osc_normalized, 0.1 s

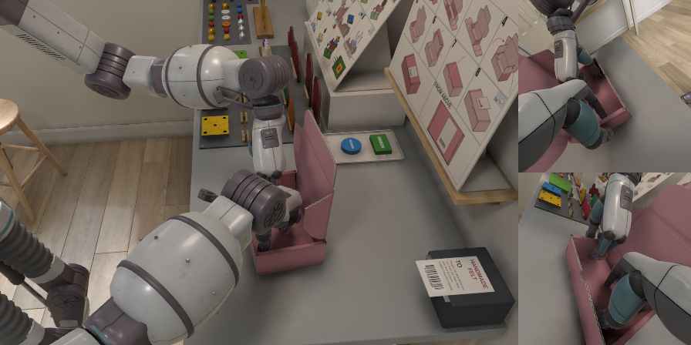R 618 -50 23, 1 1 -100, 58 81 1, 40, tips 23 16 153, 22 98 155, 9 54 93. L 601 87 40, -2 17 -98, -14 98 17, 10, tips 22 -39 152, 24 -82 153, 9 -56 79. Base. Camera 554 -675 775, 3 74 -67, 100 -7 -2

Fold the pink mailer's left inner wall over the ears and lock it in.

[0.000, 0.000, 0.000, 0.000, 0.000, 0.000, 0.57, 0.000, 0.000, 0.000, 0.000, 0.000, 0.000, 0.000, 0.000, 0.000, -0.001, 0.001, -0.008, 0.083, 0.010, 0.000, 0.87, 0.000, 0.000, 0.000, 0.000, 0.000, 0.000, 0.000, 0.000, 0.000, 0.000, 0.000, 0.000]
